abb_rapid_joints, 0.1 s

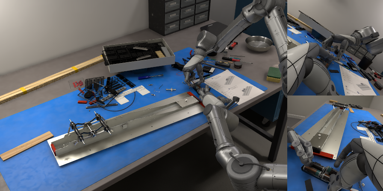R joints 8 125 -72 98 21 53 85, 351 -617 773, -10 41 -90, 97 26 0, 9, tips 17 32 122, 18 68 124, 7 47 73, -11 44 65. L joints 76 -14 -74 72 -148 10 -72, 279 -511 787, -60 -74 -30, -73 66 -17, 104, tips 9 10 133, 25 -112 135, 6 -113 135, -11 -113 132. Torso joints 489. Camera 827 716 1696, -13 -81 -57, -98 18 -2
T_ROB_R: MoveAbsJ [8.0,124.7,-72.1,98.0,20.7,53.1,85.3], vmax, fine, tool0;
T_ROB_R: g_MoveTo 9.1;
T_ROB_R: Set_thumb [16.7,32.4,122.1];
T_ROB_R: Set_index [18.2,68.2,123.7];
T_ROB_R: Set_middle [6.9,47.0,73.0];
T_ROB_R: Set_ring [-10.8,44.3,65.2];
T_ROB_L: MoveAbsJ [76.5,-13.9,-74.4,72.1,-148.0,10.1,-71.5], vmax, fine, tool0;
T_ROB_L: g_MoveTo 103.7;
T_ROB_L: Set_thumb [8.7,10.1,133.0];
T_ROB_L: Set_index [24.9,-112.4,134.9];
T_ROB_L: Set_middle [6.5,-112.6,135.3];
T_ROB_L: Set_ring [-11.4,-113.4,131.8];
Set_torso [489.0];

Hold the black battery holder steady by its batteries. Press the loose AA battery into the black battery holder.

T_ROB_R: MoveAbsJ [10.2,129.1,-73.8,104.2,23.2,45.1,82.0], vmax, fine, tool0;
T_ROB_R: g_MoveTo 9.6;
T_ROB_R: Set_thumb [16.3,31.6,122.3];
T_ROB_R: Set_middle [6.9,47.0,75.5];
T_ROB_R: Set_ring [-10.8,43.8,67.2];
T_ROB_L: MoveAbsJ [76.9,-13.9,-74.9,71.8,-147.2,10.1,-70.9], vmax, fine, tool0;
T_ROB_L: Set_thumb [8.8,9.9,133.1];
T_ROB_L: Set_ring [-16.6,-110.8,132.2];
